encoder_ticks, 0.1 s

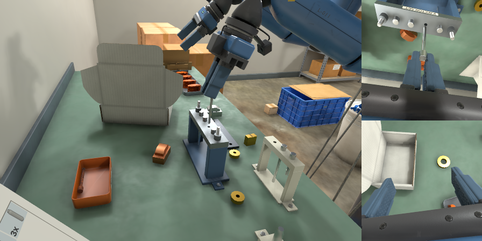R joints 11 6 112 4 -72 161, 608 -299 252, 72 -6 -69, 8 -98 17, 94. L joints -24 16 101 -13 -98 32, 560 57 207, 37 8 -93, -21 98 0, 11. Torso joints 830. Base. Camera 646 540 399, -4 -87 -49, -100 3 3
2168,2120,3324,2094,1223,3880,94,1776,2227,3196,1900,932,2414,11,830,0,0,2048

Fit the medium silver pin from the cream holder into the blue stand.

2168,2120,3325,2094,1223,3881,94,1776,2224,3193,1900,937,2415,0,830,0,0,2048
